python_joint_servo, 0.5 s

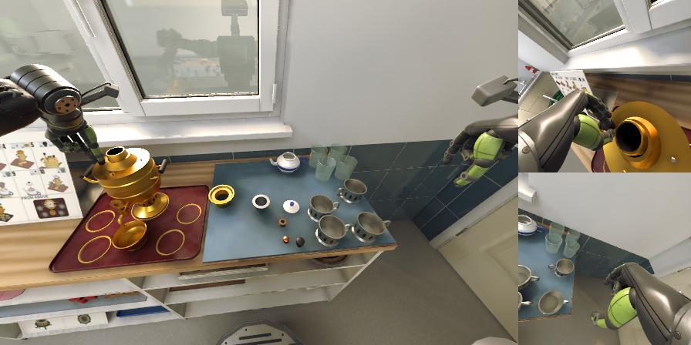R joints 125 93 -84 124 79 -105 52, 341 -441 303, -1 -1 -100, 88 -48 0, 38, tips 15 10 124, 15 84 125, 6 43 74, -10 40 66, -22 39 60. L joints 117 56 -107 89 68 -90 81, 551 408 244, -1 0 -100, -62 -78 0, 21, tips 15 -29 124, 24 -64 126, 6 -64 126, -10 -40 66, -21 -39 59. Torso joints 330. Base. Head -6 42. Camera 104 -9 545, 74 -7 -67, -10 -100 0
right.servo_j([2.173, 1.619, -1.474, 2.165, 1.373, -1.825, 0.913])
right.gripper.move(0.038)
right.move_thumb(0.015, 0.010, 0.124)
right.move_index(0.015, 0.084, 0.125)
right.move_middle(0.006, 0.043, 0.074)
right.move_ring(-0.010, 0.040, 0.066)
right.move_little(-0.022, 0.039, 0.060)
left.servo_j([2.034, 0.974, -1.876, 1.552, 1.185, -1.573, 1.414])
left.gripper.move(0.021)
left.move_thumb(0.015, -0.029, 0.124)
left.move_index(0.024, -0.064, 0.126)
left.move_middle(0.006, -0.064, 0.126)
left.move_ring(-0.010, -0.040, 0.066)
left.move_little(-0.021, -0.039, 0.059)
torso.move(0.330)
base.move(0.000, 0.000, 0.000)
head.move(-0.099, 0.735)

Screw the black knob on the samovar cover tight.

right.move_thumb(0.015, 0.011, 0.124)
right.move_index(0.015, 0.083, 0.125)
right.move_middle(0.006, 0.043, 0.075)
right.move_little(-0.021, 0.039, 0.060)
left.servo_j([2.007, 1.125, -1.798, 1.595, 1.289, -1.301, 0.845])
left.gripper.move(0.003)
left.move_thumb(0.016, -0.046, 0.119)
left.move_index(0.023, -0.055, 0.123)
left.move_middle(0.006, -0.056, 0.121)
left.move_ring(-0.010, -0.040, 0.062)
left.move_little(-0.020, -0.040, 0.055)
